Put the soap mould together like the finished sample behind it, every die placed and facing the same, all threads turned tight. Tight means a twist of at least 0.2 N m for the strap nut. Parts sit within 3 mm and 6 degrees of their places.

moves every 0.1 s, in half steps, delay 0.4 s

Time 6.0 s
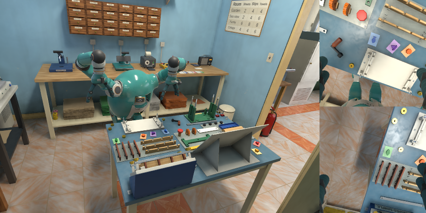C527 R423622495500600499575500566126t500425646i512574647m488574647e380591550 L528633543500600501425500434126t500575645i512426647m488426647e548595612

hold
R500494500e501490504 L500492500
R498478501e503470513 L498476501e505498495
R497460503498500500500e506450518 L497460503498500500500e506490491
R499450504e508442518 L500450502e500480494
R500444502e511440515 L500444502e491472494
R498450500500500498500e509442513 L500450500e489470495
R500460498e507444512 L500460500e490470498
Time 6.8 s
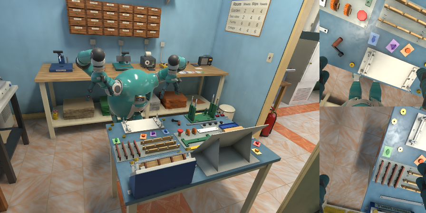C527 R422617495501600499575500566126t500425646i512574647m488574647e381585553 L528627543500600500425500434126t500575645i512426647m488426647e548593611

R500472498e506448508 L500474498e492476498
R503490497501500502500e505458503 L503492497502500500500e499488496
R503502497 L503506497
R503504497
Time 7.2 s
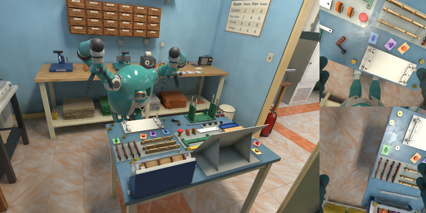C527 R422607496501600499575500566126t500425646i512574647m488574647e383575555 L527617544500600500425500434126t500575645i512426647m488426647e547588610

hold
hold
L500500500t500499500i500501500m500501500
L500524500t500491500i500509500m500509500e511500507
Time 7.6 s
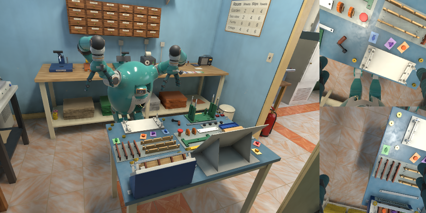C527 R423605495500600500575500566126t500425646i512574647m488574647e384567556 L528616543500600501425500434126t500575645i512426647m488426647e546585609

R500500500 L500552500t500488500i500512500m500512500e524510510
L500582500t500489500i500511500m500511500e535528507
L500606500t500491500i500511500m500511500
L502618500t500493500i500511500m500511500
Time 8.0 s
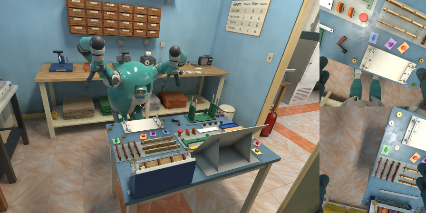C527 R423605495500600499575500566126t500425646i512574647m488574647e384567556 L528616543500600501425500434126t500574646i512427647m488427647e546585609

L500618500t500494500i500511500m500511500
L500618500t500494500i500511500m500511500
L500618500t500494500i500511500m500511500
L500618500t500493500i500511500m500511500
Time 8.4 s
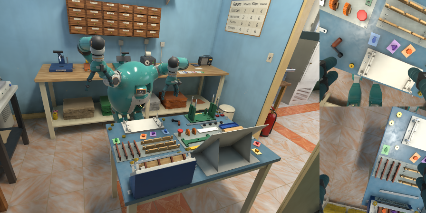C527 R423605495500600499575500566126t500425646i512574647m488574647e384567556 L528636543500600501425501434103t500561646i512441647m488441647e553591611

L498610500t500492500i500511500m500511500
L498586500t500491500i500512500m500512500
L500556500t500491500i500512500m500512500
L500526500t500491500i500512500m500512500
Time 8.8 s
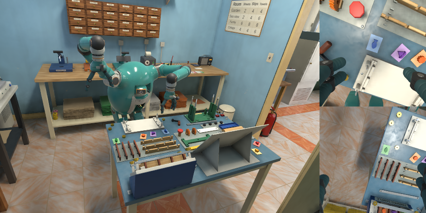C527 R423605495500600499575500566126t500425646i512574647m488574647e384567556 L528663543500600501425501434082t500554646i512454647m488454647e560604610

L500508500t500491500i500511500m500511500
Lt500489500i500506500m500506500
Lt500488500i500505500m500505500
Lt500487500
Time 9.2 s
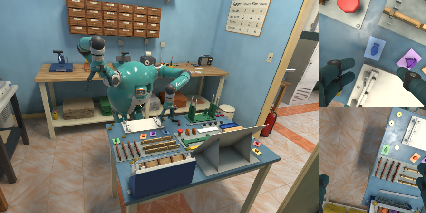C527 R423605495500600499575500566126t500425646i512574647m488574647e384567556 L528680543500600501425501434059t500544646i512467647m488467647e561614609

Lt500494498i500506498m500506498 B499499498
Lt500497500i500501500m500501500 B497496489
Lt500498500 B493490476
B489484462
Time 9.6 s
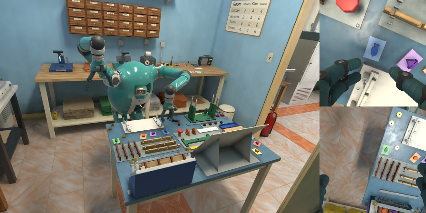C527 R423605495500600499575500566126t500425646i512574647m488574647e384567556 L528680543500600501425501434038t500531646i512476647m488476647e561615609

Lt500498500 B485479450
Li500499500m500499500 B482476440
B480473433
B479471429
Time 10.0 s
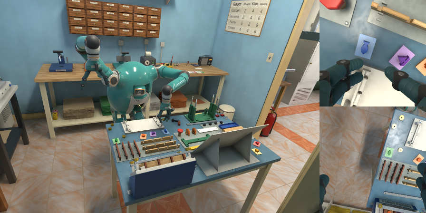C527 R409605497500600499580501560126t500425646i512574647m488574647e374567560 L517680538500600501420500439030t500525646i512478647m488478647e554614601

B478471428
B478472430
B480474435
B483477442
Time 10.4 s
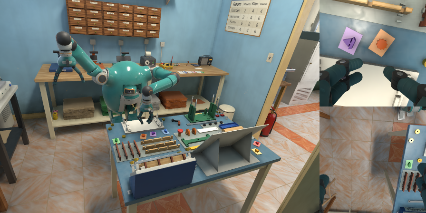C527 R365605508500600499590500543126t500425646i512574647m488574647e344567577 L479680526500600501410501457031t500525646i512477647m488477647e529614581

B486481452
B489485464
B493491477
B498496491
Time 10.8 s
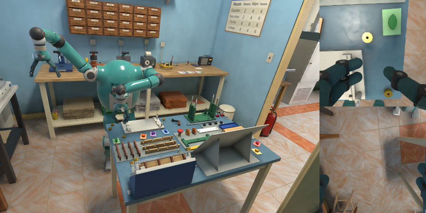C527 R324605528500600499597500524126t500425646i512574647m488574647e318567600 L440680523501600501403501476031t500525646i512477647m488477647e500614566

hold
hold
hold
hold
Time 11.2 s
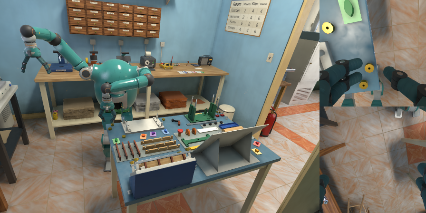C527 R310605538500600499599500517126t500425646i512574647m488574647e309567610 L424680524501600501401501483031t500525646i512477647m488477647e488614563

hold
hold
hold
L514500483500494500500
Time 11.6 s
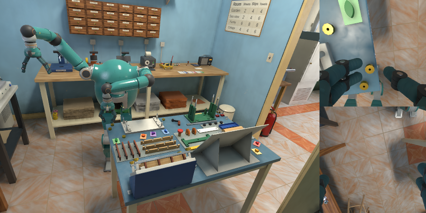C527 R311605537500600499599500517126t500425646i512574647m488574647e310567609 L426680524501600501401501483031t500525646i512477647m488477647e488614562

L530500461500488500500
L548502439499482498500
L560506423499476498500
L562516422499476498500
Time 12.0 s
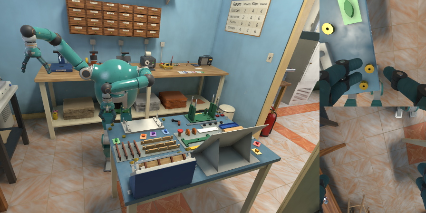C527 R311605537500600499599500517126t500425646i512574647m488574647e309567609 L426680523500600501402501483031t500525646i512477647m488477647e488614562

L552528432499478498500
L531538459499486498500
L514540483
L503526495
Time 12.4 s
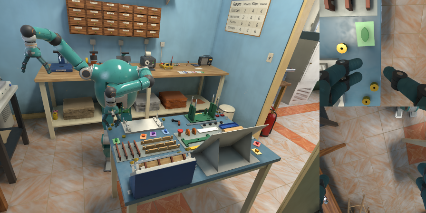C527 R311605537500600499599500517126t500425646i512574647m488574647e309567610 L438681507501600501406502466031t500525646i512477647m488477647e487618562

L500508500498500501500
hold
hold
L500520500
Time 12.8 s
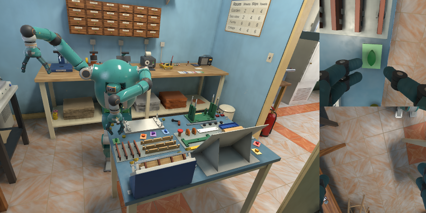C527 R311605537500600499599500517126t500425646i512574647m488574647e309567609 L443689501502600501408502460031t500525646i512477647m488477647e485622561

L501542502
L501548504
L501542502t500495500i500505500m500505500
L500534500500498500500
